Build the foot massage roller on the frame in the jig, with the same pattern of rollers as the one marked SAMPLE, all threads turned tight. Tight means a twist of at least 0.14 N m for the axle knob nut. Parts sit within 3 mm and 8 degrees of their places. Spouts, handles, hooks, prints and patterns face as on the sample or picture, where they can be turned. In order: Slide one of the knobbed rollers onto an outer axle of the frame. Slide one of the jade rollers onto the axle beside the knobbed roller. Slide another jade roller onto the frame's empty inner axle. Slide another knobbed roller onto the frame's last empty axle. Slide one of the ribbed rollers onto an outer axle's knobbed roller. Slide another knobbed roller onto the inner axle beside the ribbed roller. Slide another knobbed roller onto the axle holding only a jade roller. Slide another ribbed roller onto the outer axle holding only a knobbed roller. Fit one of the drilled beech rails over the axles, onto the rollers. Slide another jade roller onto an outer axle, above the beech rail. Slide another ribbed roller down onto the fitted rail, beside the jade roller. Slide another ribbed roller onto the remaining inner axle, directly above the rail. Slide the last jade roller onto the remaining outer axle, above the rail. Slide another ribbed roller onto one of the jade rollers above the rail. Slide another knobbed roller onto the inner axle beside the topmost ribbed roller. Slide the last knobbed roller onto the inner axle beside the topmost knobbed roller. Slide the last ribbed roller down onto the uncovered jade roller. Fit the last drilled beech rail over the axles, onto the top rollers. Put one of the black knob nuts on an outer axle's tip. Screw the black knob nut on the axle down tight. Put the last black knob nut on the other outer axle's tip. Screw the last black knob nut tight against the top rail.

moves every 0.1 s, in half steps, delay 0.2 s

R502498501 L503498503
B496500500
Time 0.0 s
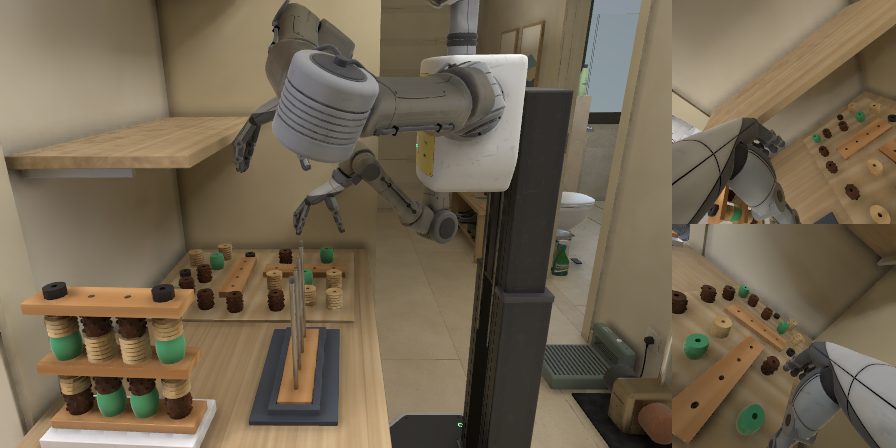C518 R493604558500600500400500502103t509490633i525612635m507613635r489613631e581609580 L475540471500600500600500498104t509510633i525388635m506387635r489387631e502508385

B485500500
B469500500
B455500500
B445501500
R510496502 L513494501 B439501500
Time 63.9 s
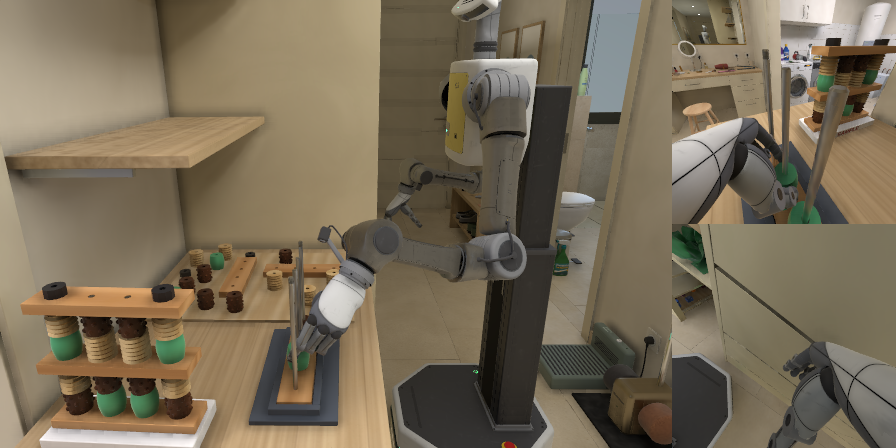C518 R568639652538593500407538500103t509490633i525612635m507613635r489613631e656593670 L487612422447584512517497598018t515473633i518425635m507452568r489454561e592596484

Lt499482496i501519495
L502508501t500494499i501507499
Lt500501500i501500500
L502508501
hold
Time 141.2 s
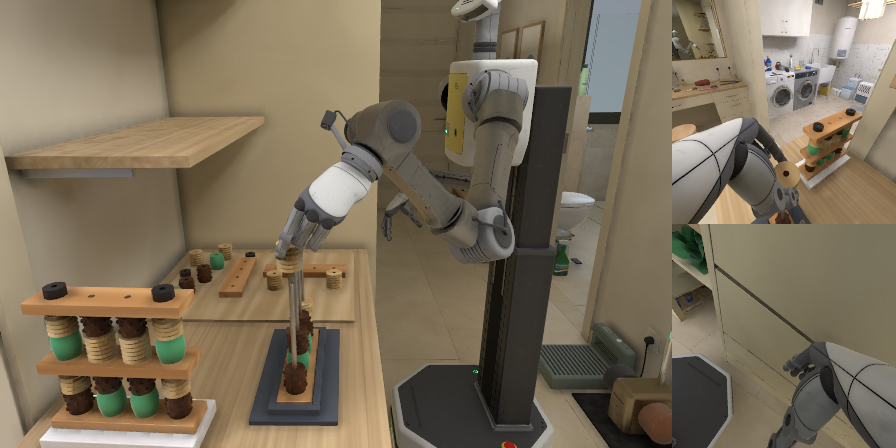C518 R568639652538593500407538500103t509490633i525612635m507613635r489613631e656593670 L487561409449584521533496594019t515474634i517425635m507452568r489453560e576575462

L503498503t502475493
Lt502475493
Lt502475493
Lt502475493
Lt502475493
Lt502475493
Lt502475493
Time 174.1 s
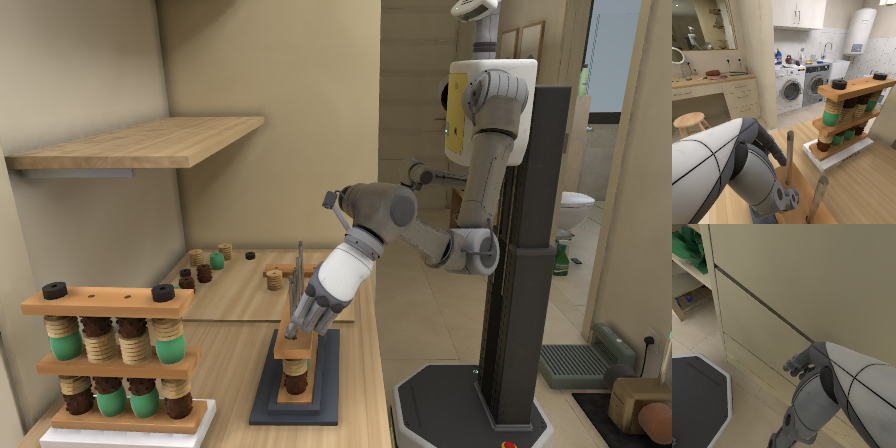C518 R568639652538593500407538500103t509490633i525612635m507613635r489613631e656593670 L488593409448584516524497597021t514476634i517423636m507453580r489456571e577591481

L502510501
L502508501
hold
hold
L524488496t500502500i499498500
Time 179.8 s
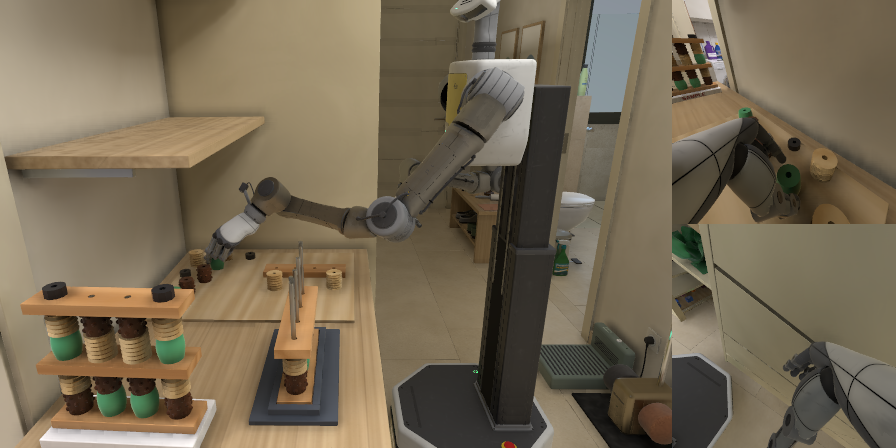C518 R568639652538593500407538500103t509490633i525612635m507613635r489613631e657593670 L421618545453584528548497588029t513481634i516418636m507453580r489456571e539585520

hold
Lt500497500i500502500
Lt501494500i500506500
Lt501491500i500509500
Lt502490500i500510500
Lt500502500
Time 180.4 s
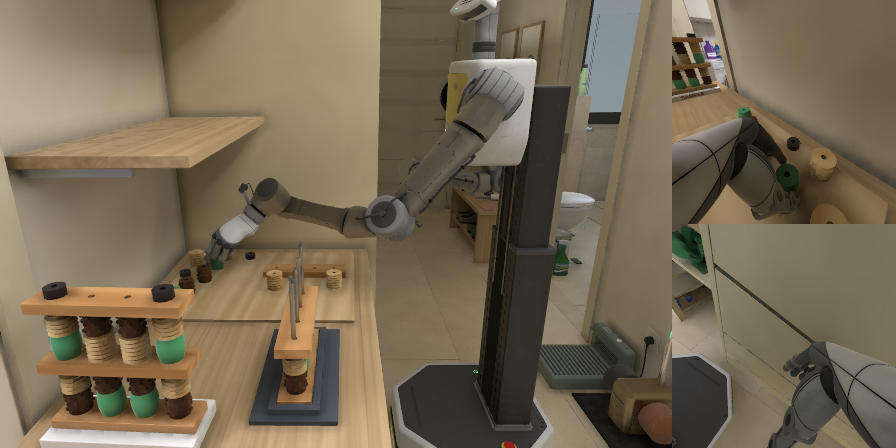C518 R568639653538593500407538500103t509490633i525612635m507613635r489613631e657593670 L421618545453584529548497588022t514476634i516423636m507453580r489456571e539585520

Lt500493498i501510497m500500499r500500499
Lt502482495i503518494m500500497r500500497
Lt503472492i504523492m500500496r500500497
Lt502473493r500500497
Lt503473492i503524492m500500497r500500497
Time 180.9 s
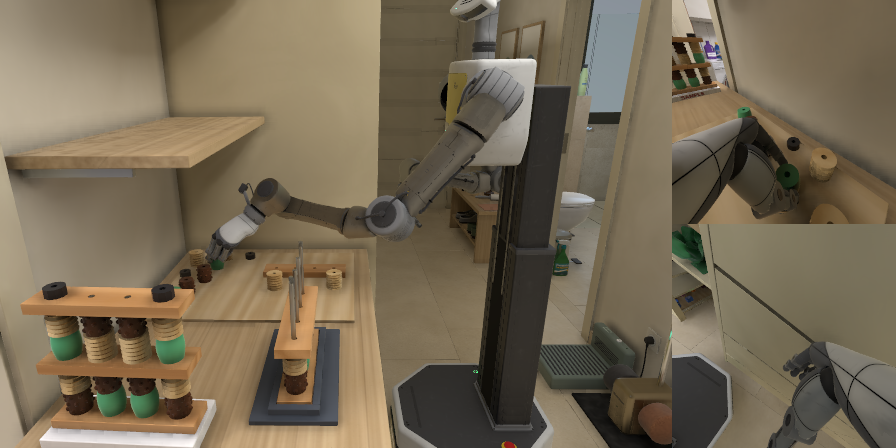C518 R568639653538593500407538500103t509490633i525612635m507613635r489613631e657593670 L420618545453584529548497588019t514475634i517427635m507453577r489456569e539585520

Lt502474492m500500497r500500497
Lt502474492m500500497r500500497
Lt502474492m500500497r500499497
Lt503474492m500500497r500499497
Lt503474492m500500497r500499497
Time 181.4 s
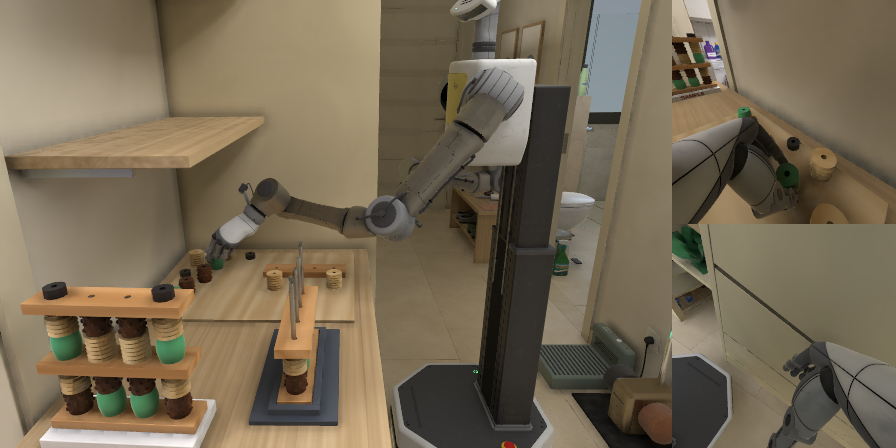C518 R568639653538593500407538500103t509490633i525612635m507613635r489613631e657593670 L421618545453584529548497588018t515474634i517426635m507453572r489456564e539585520

L503492499t503474493m500499497
L503470499t503474493r500499498
L503446499t503474492m500499498r500498499
L505424494t503474492m500499499
L513416486500498500500t503474492
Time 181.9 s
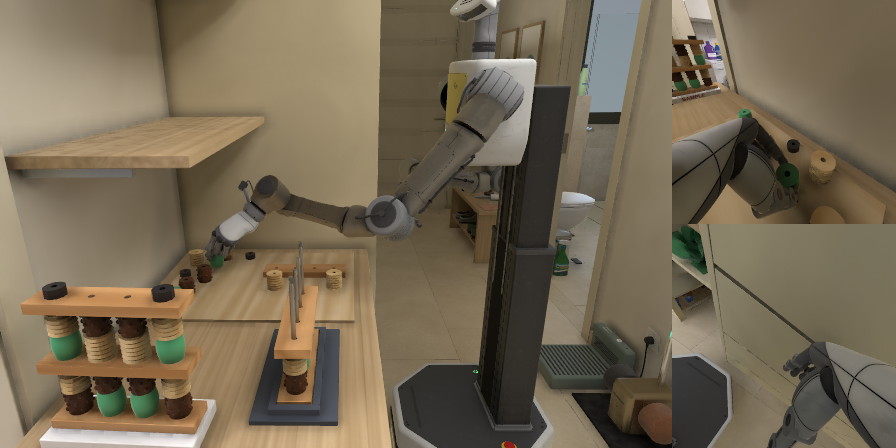C518 R568639653538593500407538500103t509490633i525612635m507613635r489613631e657593670 L421613545453584529548497588019t514474634i517426635m507452568r489454560e538584520

L527420471500496500500t503474492e498494471
L540436452500496500500t503474492
L551454438501494498500t503474492
L556466431501494498500t503474492
L557472429500494500500t503474492
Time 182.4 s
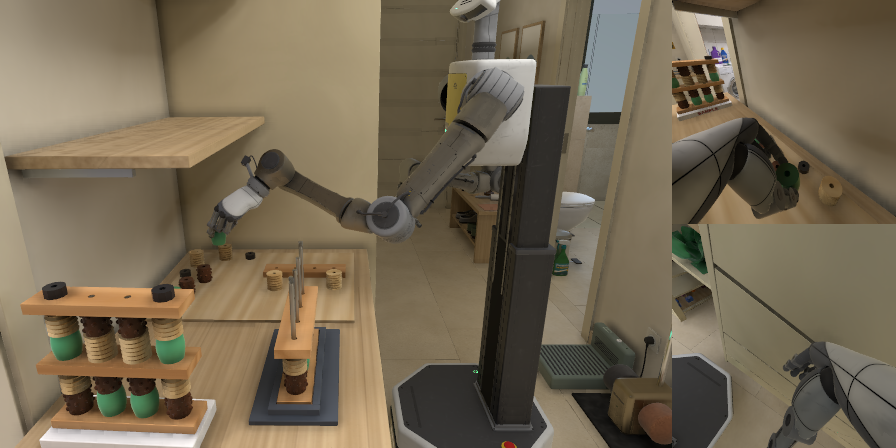C518 R568639653538593500407538500103t509490633i525612635m507613635r489613631e657593670 L428596536452584527545497589019t515474634i517426635m507451568r489453560e540584512

L556472431500492500500t503474492
L556472431498492499500t503474492e534510454
L558472432498494499500t503474492e535506452
L557472429500494500500t503474492e537506453
L557472429500492500500t503474492e535504457
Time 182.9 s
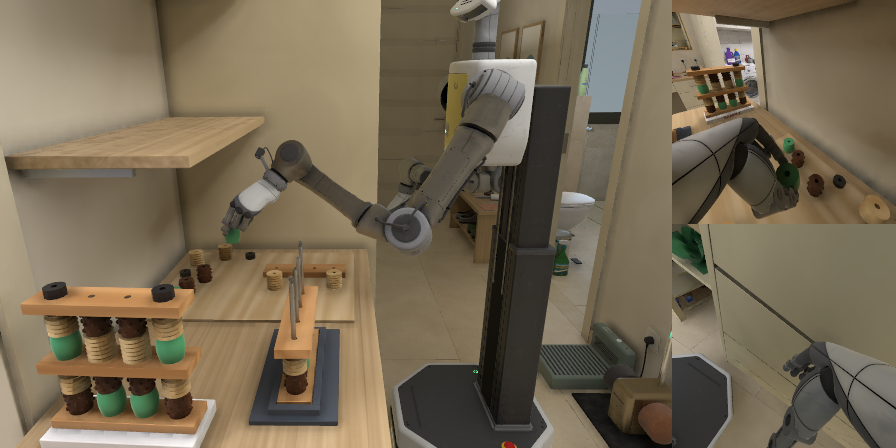C518 R568639653538593500407538500103t509490633i525612635m507613635r489613631e656593670 L442589518451584524540497592019t515474634i517426635m507451568r489453560e550588501

L557472429501492498500t503474492
L559472430499492497500t503474492
L558472432498494499500t503474492
L558472432500494500500t503474492
L556472431500492500500t504474492e537496458
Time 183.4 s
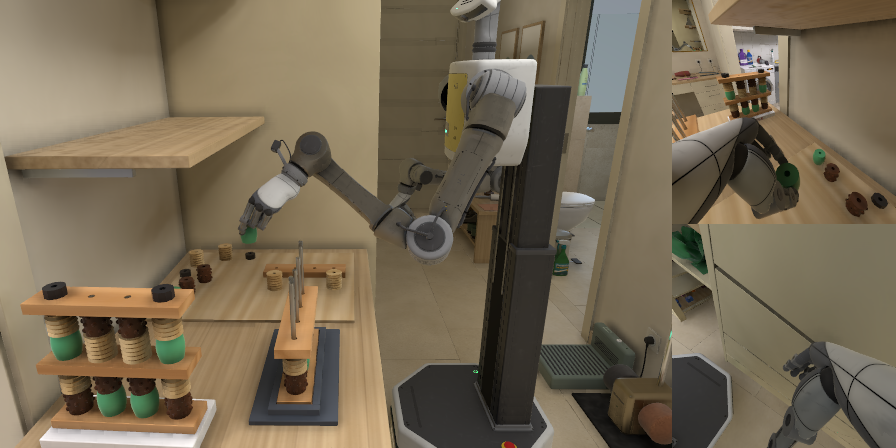C518 R568639652538593500407538500103t509490633i525612635m507613635r489613631e656593670 L456582500450584521534497594019t515474634i517426635m507451568r489453560e559589490

L556472431500492500500t504474492
L556470431498492499500t504474492
L558470432498494499500t504474492
L557470434500494500500t504474492
L558470432500492500500t504474492e539490463
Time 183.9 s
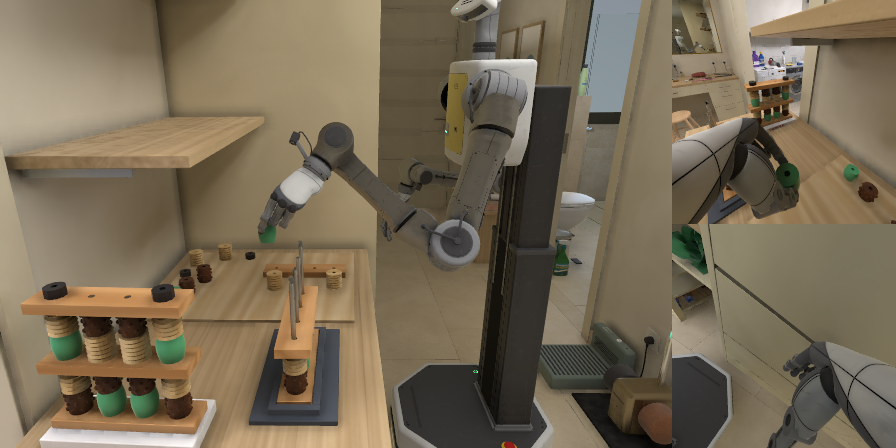C518 R568639652538593500407538500103t509490633i525612635m507613635r489613631e656593670 L470575482448584518529497596019t515474634i517426635m507451568r489453560e570588481

L557472434498492499500t504474492e539486463
L558472432498492499500t504474492e540486466
L555470433500492500500t504474492e538488469
L555470433500494500500t504474492
L557470434500494500500
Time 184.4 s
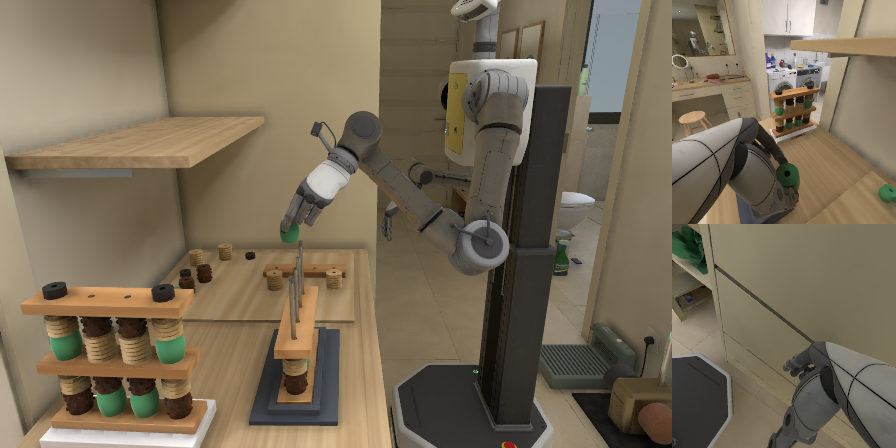C518 R568639652538593500407538500103t509490633i525612635m507613635r489613631e656593670 L484568464447584515522497597019t515474634i517426635m507451568r489453560e580586472

L556472436498492499500
L547474447498494499500
L535480461500496500500
L520488481
L509494495498498499500
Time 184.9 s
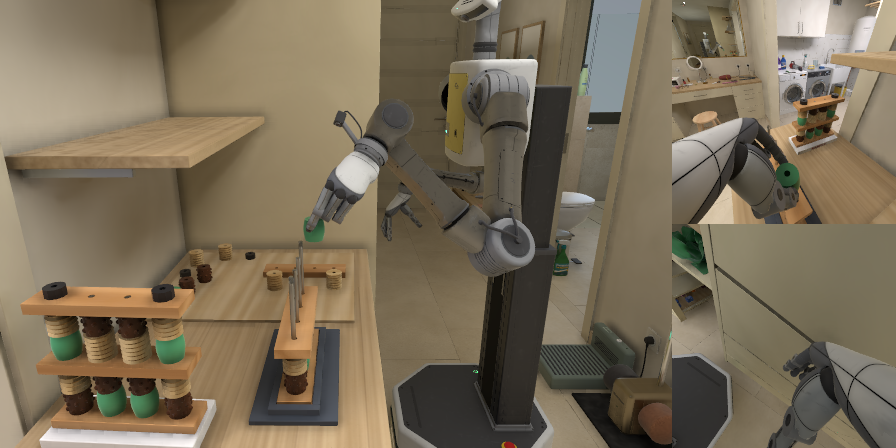C518 R568639652538593500407538500103t509490633i525612635m507613635r489613631e656593670 L496562448447584513518496598019t515474634i517426635m507451568r489453560e589583466

hold
hold
hold
hold
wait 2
L502496505
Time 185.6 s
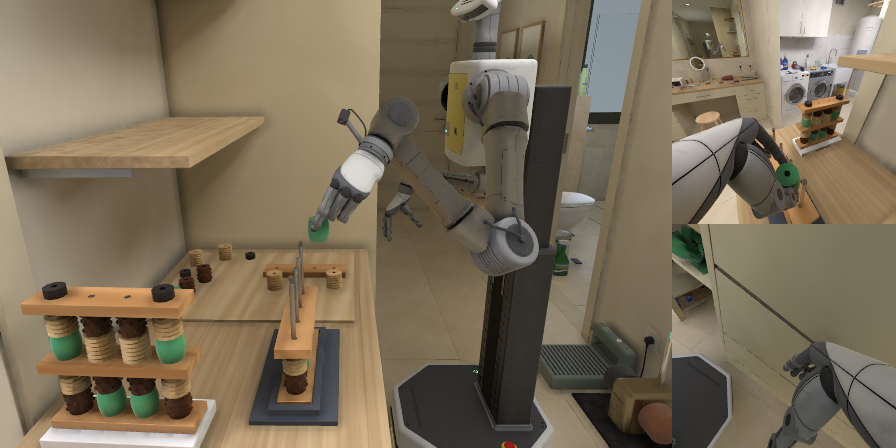C518 R568639652538593500407538500103t509490633i525612635m507613635r489613631e656593670 L497562447447584512517497598019t515474634i517426635m507451568r489453560e589583466

hold
hold
L505496504
hold
L501496503
L483496503
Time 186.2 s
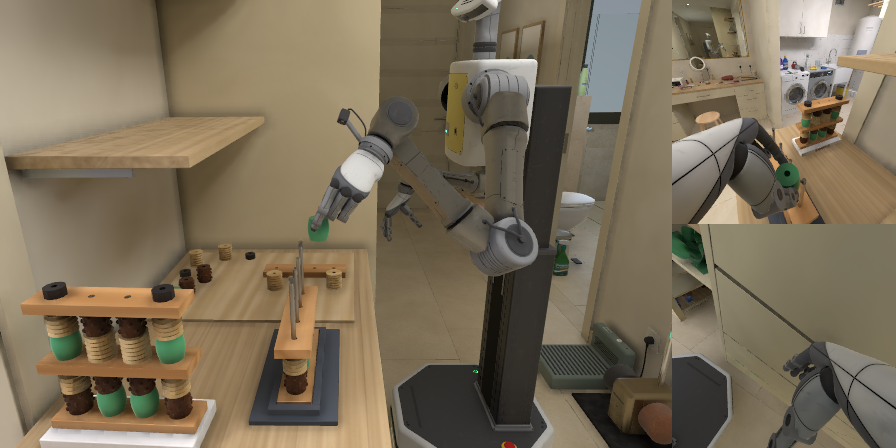C518 R568639652538593500407538500103t509490633i525612635m507613635r489613631e656593670 L497562448447584512517497598019t515474634i517426635m507451568r489453560e589583466

L467496505
L461498504e471490496
L465498504
L481496502
L497494503
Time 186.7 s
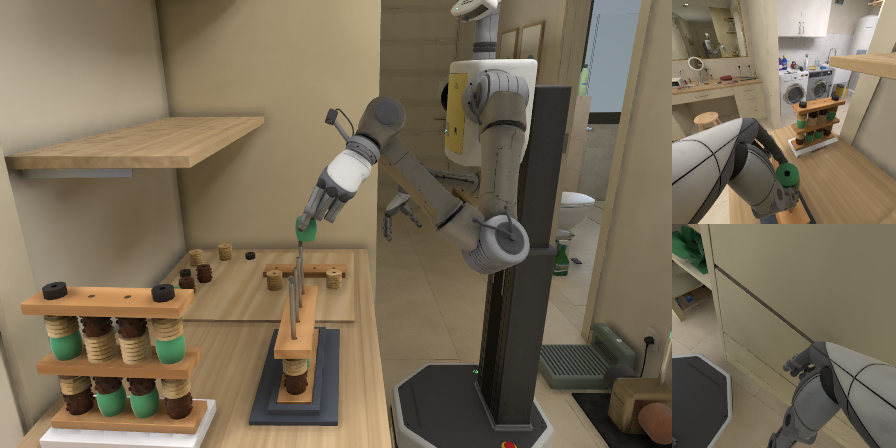C518 R567639652538593500407538500103t509490633i525612635m507613635r489613631e656593670 L489562448447584512517497598019t515474634i517426635m507451568r489453560e583581466

hold
hold
hold
L501502503
L501508503
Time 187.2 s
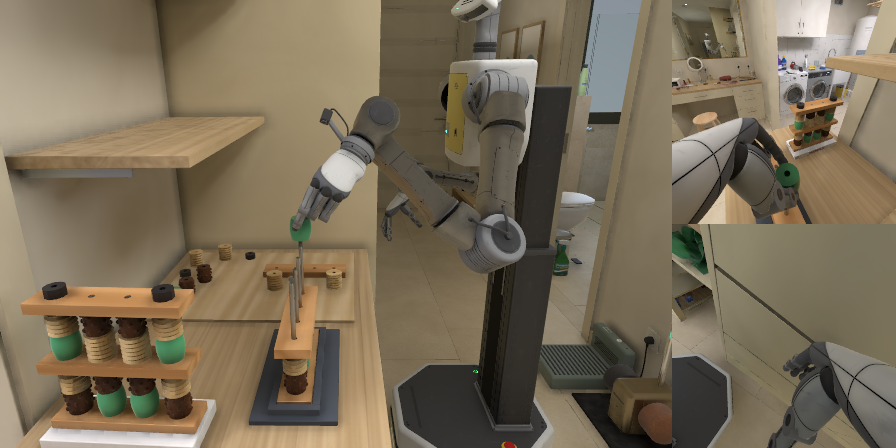C518 R568639652538593500407538500103t509490633i525612635m507613635r489613631e656593670 L488562448447584512517497598019t515474634i517426635m507451568r489453560e583581466

L503510503
L504508502
L504504502
hold
hold
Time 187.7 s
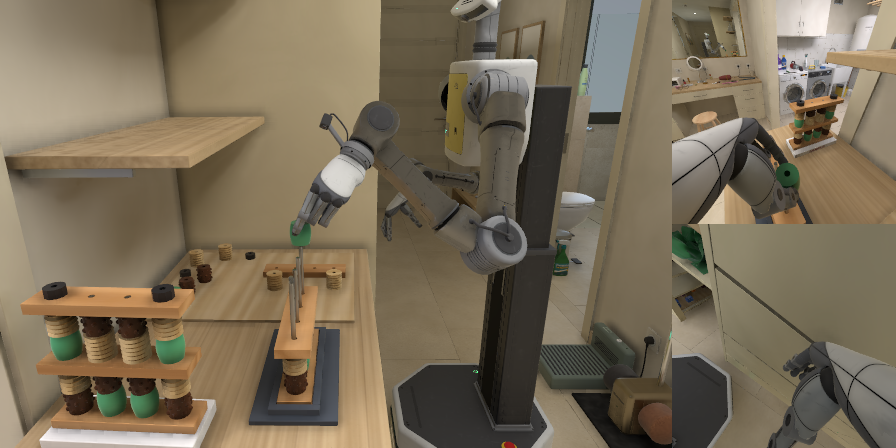C518 R568639652538593500407538500103t509490633i525612635m507613635r489613631e656593670 L488564448447584512517497598019t515474634i517426635m507451568r489453560e584582467

L501522503
L501552503
L504578502e544530525
L504586502e547530528
L503576503e538526527
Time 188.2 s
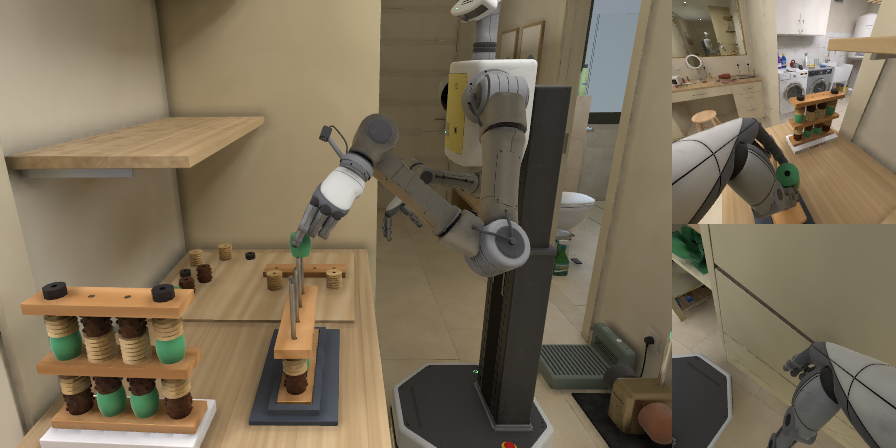C518 R568639652538593500407538500103t509490633i525612635m507613635r489613631e656593670 L488574448447584512517497598019t515474634i517426635m507451568r489453560e589586470

L503558503e528520521
L503540503e519514515
L503530503e515510511
L504514502
hold
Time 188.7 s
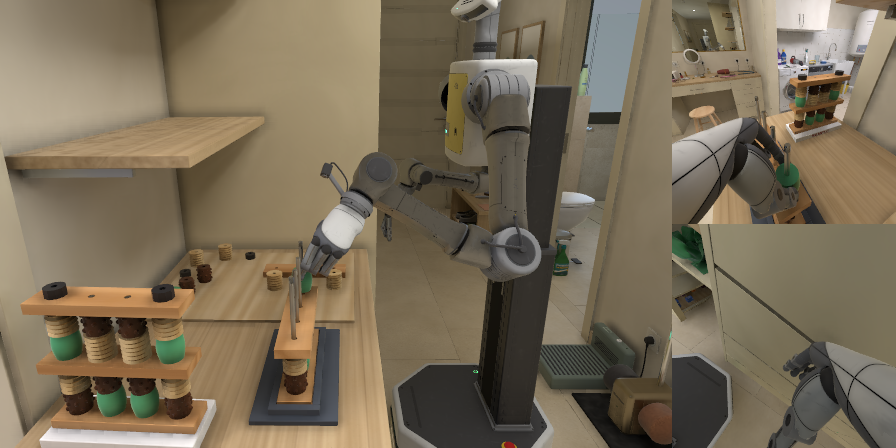C518 R568639652538593500407538500103t509490633i525612635m507613635r489613631e656593670 L488589448447584512517497598019t515474634i517426635m507451568r489453560e596591475

hold
L503496503
Lt504481495i501518495
Lt501493499i500506499
L505496503t500501500i501500500
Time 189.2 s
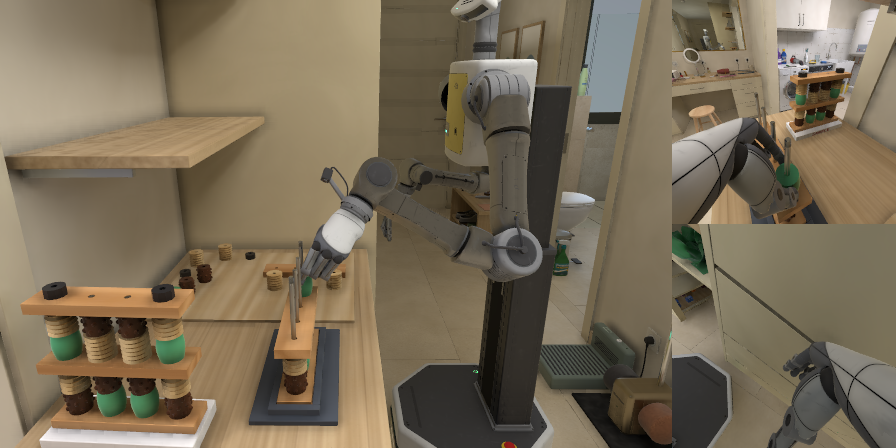C518 R567639652538593500407538500103t509490633i525612635m507613635r489613631e656593670 L488590448447584512517497598019t515474634i516425635m507451568r489453560e596591475

Li501500500
Lt500501500i501500500
L504498502
hold
L506496501t500501500i500500499
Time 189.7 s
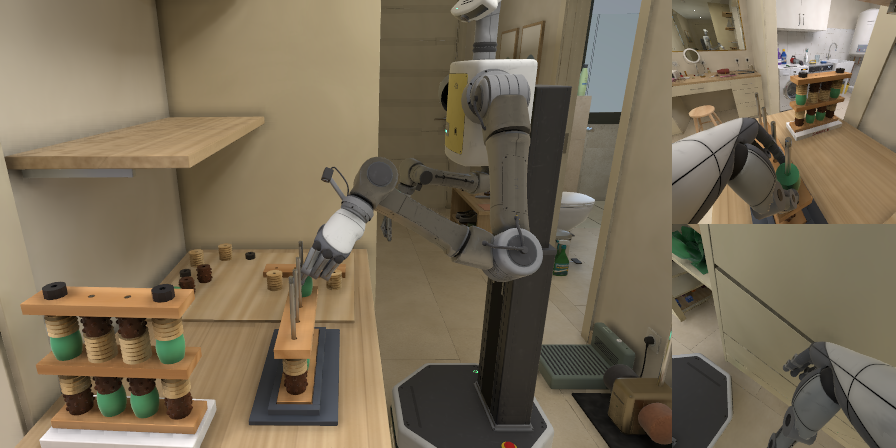C518 R568639652538593500407538500103t509490633i525612635m507613635r489613631e656593670 L489590448447584512517497598022t514476634i517423636m507451568r489453560e596591475

L528492496i500499499
L554490498
L567496526500496500500t500501500m500500501
L563506564500490500500i499500501m500501506r500502505e544524538
L544516595500488500500i499500501m500502508e524532553
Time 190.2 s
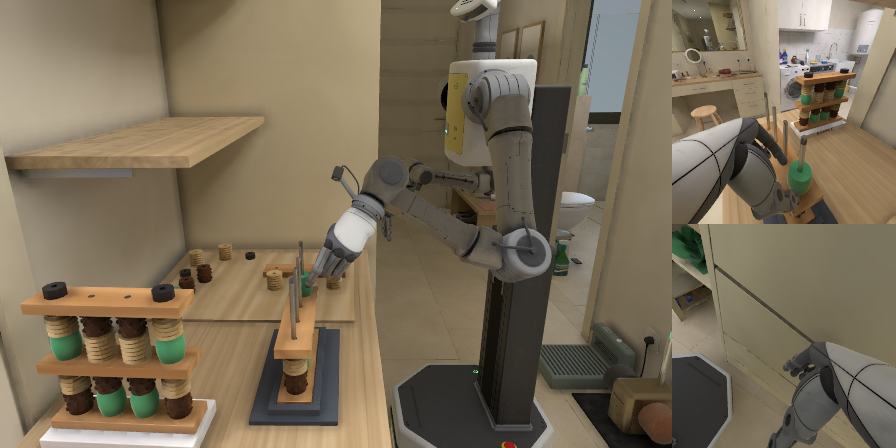C518 R568639652538593500407538500103t509490633i525612635m507613635r489613631e656593670 L497589449447584511516497599024t514477634i517422635m507451568r489453560e604593476

L526522611500488500500t500499500i499500500m500502508r500501506e504536563
L517524616501488498500m500500506r500501506e492538569
L516524618501486498500m500500502e488534574
L517524616503486499500m500499502r500501503e489532576
L517526616502488501500m500500502e492530580
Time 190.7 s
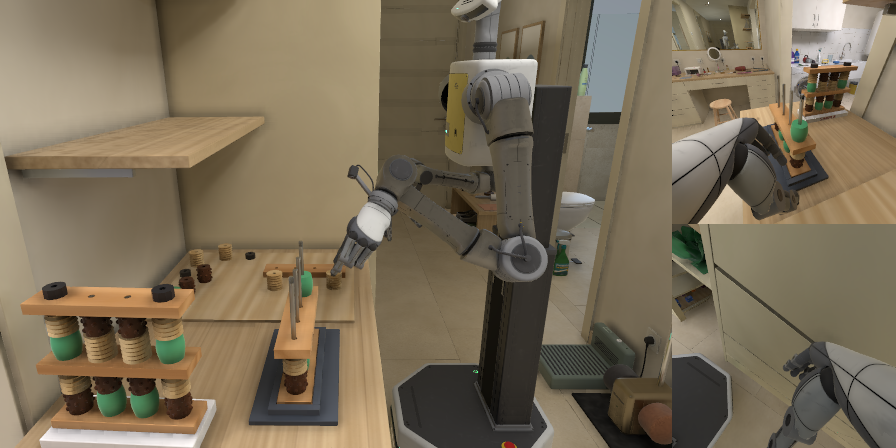C518 R568639652538593500407538500103t509490633i525612635m507613635r489613631e656593670 L505594475446584505504497600023t514477634i516422635m507453578r489456570e606601493

L517524616500488500500e493530596
L514524617500488500500
L513528616503488499500
L511534604501490498500e503512579
L504538572500492500500e508506550
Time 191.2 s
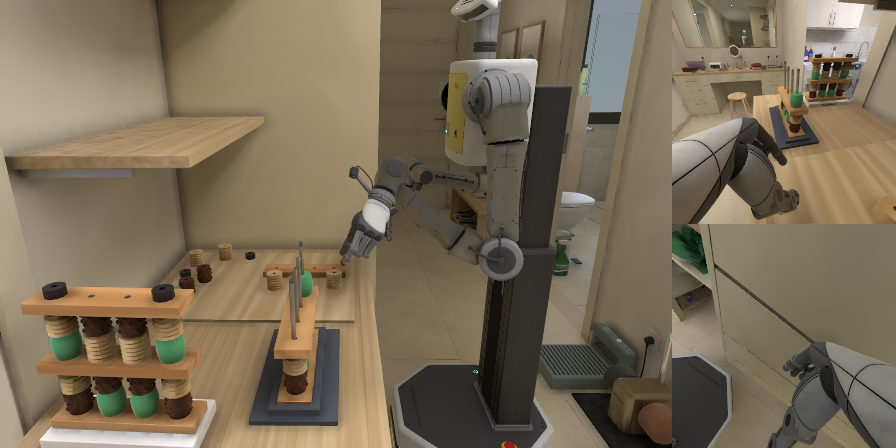C518 R568639653538593500407538500103t509490633i525612635m507613635r489613631e656593670 L509601504445584499493497600022t514476634i516422635m507453580r489456571e605608516

L497540536
L495528511
hold
hold
hold
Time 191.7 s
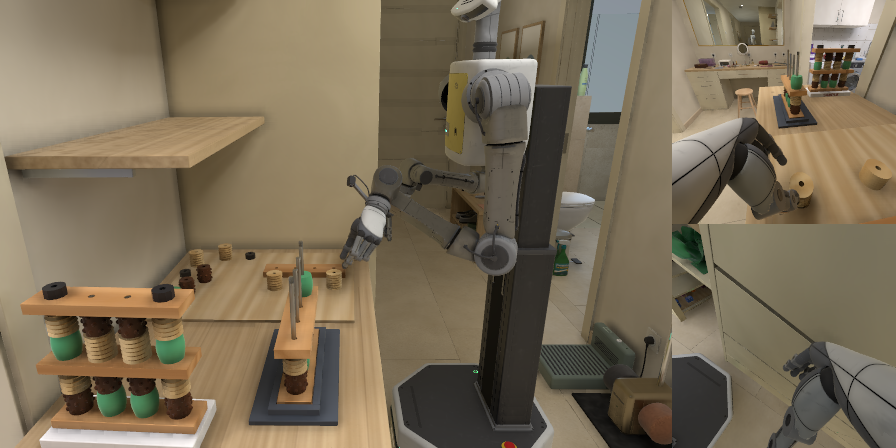C518 R568639652538593500407538500103t509490633i525612635m507613635r489613631e656593670 L509609513446584496489497599022t514476634i516422635m507453580r489456571e607609523

hold
hold
hold
L499500497
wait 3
L494512499t499504500i500496500
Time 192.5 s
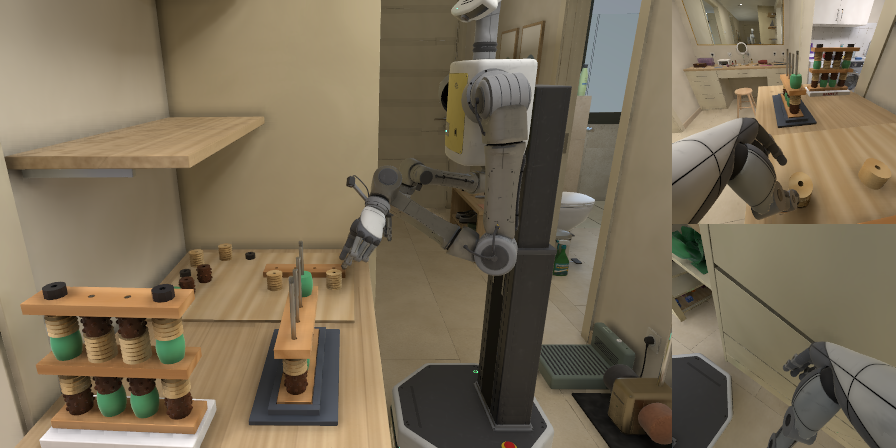C518 R568639653538593500407538500103t509490633i525612635m507613635r489613631e656593670 L509609513446584497489497599022t514476634i516422635m507453580r489456571e607609523

L486524498
L479532497
L478532499
L481530498
L485524500e493500492
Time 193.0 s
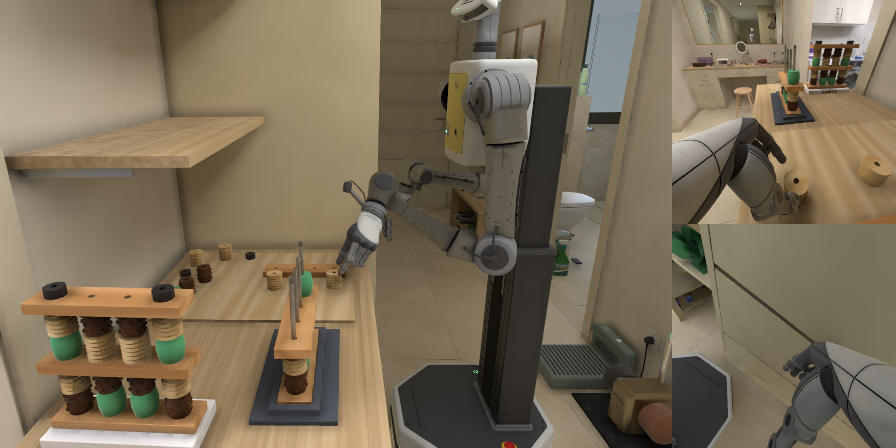C518 R568639653538593500407538500103t509490633i525612635m507613635r489613631e656593670 L506614513446584497489497599028t514480634i516418635m507453580r489456571e606609523

L491514500
hold
L503498499
hold
hold
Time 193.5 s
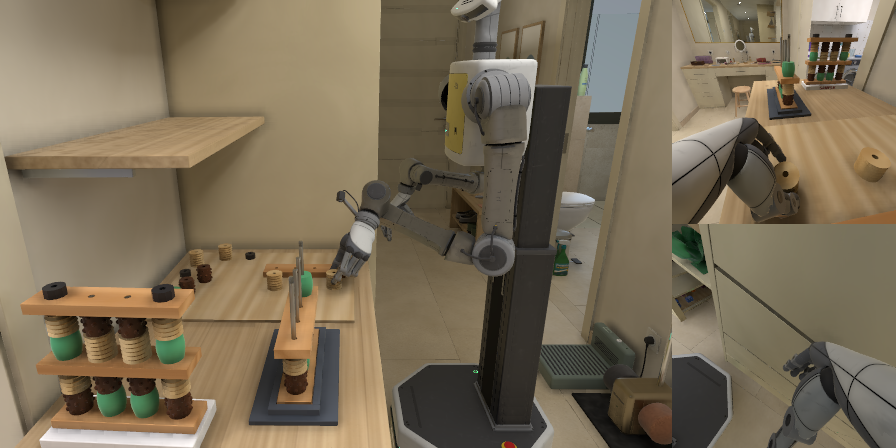C518 R568639652538593500407538500103t509490633i525612635m507613635r489613631e656593670 L502618513446584497489497599028t514480634i516418635m507453580r489456571e606609522

hold
Lt501496500i500503500
Lt501492500i500506500
Lt502490500i500509500
Lt502489500i500510500
Lt500497499i501504499
